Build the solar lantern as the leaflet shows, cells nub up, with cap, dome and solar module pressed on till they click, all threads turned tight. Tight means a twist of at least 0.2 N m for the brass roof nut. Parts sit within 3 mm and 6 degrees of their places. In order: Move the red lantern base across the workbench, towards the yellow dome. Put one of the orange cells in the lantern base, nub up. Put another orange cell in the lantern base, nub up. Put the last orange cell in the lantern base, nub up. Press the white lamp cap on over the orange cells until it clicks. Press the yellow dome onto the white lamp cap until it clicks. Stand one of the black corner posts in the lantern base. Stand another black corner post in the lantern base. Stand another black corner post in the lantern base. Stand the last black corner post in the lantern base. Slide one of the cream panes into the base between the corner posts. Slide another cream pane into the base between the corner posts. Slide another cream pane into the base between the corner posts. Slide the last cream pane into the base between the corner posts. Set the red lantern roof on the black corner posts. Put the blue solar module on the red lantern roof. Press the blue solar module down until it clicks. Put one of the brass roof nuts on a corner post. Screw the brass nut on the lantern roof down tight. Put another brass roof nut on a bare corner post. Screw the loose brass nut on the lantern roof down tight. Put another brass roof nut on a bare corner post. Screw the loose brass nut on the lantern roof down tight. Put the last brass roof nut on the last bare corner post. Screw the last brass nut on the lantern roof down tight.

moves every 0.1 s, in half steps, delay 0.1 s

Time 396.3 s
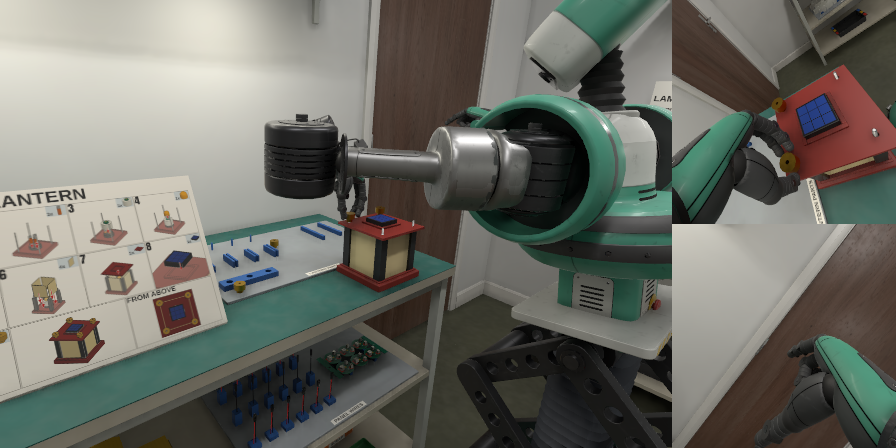C517 R597519568459576550452435559072t516488623i515606623m506544574r490540566l479539559e704512491 L511562476499600499443499418029t516475624i525431626m507432625r490457556l478459551e489515375

L502498499500406500500i499500499r500501505l501502505
L502500499500408500500t499499500r500501504
L500502500500406500500r500499505
L500502500498400501500r500501505l500499503e498500536
L500500500498394501500
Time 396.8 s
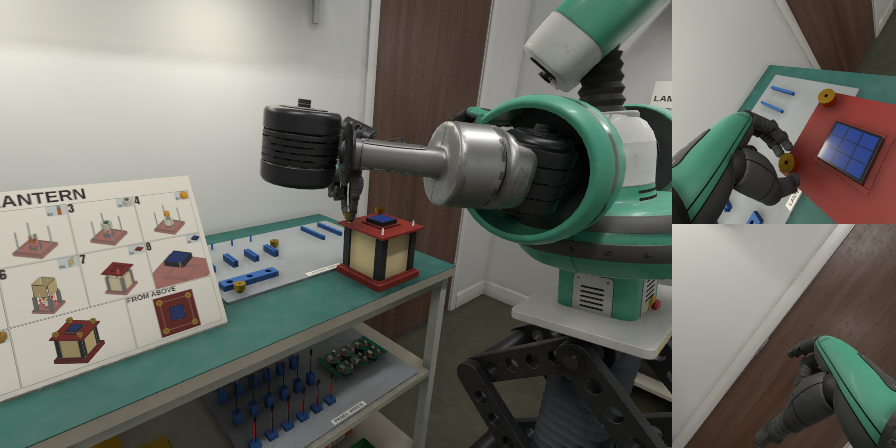C517 R597519568459576550452435559072t516488623i515606623m506544574r490540566l479539559e704512491 L511562475501600499535499406028t515475624i523431625m507432625r490459563l478461556e489511371

L500500500499390503500r500500502l500500502
L500500500498386504500t500499500i500501500m499502500r500500501l501501502e510482599
L500500500497384502500t500496500i500504500m499504500
L500500500497392502500m500504500e527486607
L502504499497436502500i500504500m500504500e519482563
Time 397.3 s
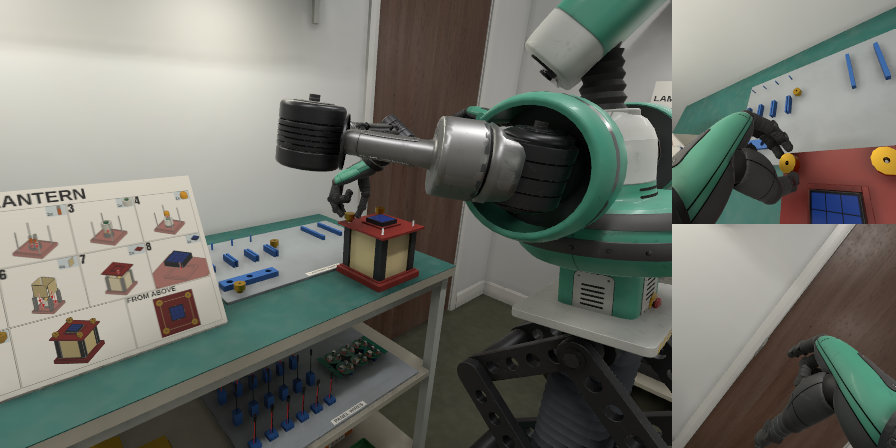C517 R598519568459576550452435559072t516488623i515606623m506544574r490540566l479539559e704511491 L511561476501600501595499470024t515473624i523433625m506435625r490460566l479461559e491509390

L500500500497488502500t500497500i500504500m500499500
L499498498498546501500t500502500i500504500
L501500497500590500500i500504500m500499500
L498498497500610500500t501497500i500501500m500503500
L499500498500614500500t501490498i499503498m500505498r500500498l500499498
